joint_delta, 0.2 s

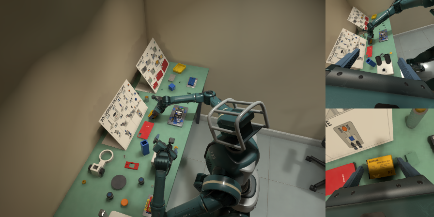R joints 62 54 -68 77 -122 56 32, 623 -395 28, 54 -5 -84, -10 -99 0, 96. L joints 66 36 -22 124 -80 86 -34, 366 61 372, 17 -84 -52, -85 15 -51, 110. Torso joints 330. Base. Camera 131 756 1451, 23 -63 -74, -95 -31 -3

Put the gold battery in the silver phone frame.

R501500500501497503506473 B500500500
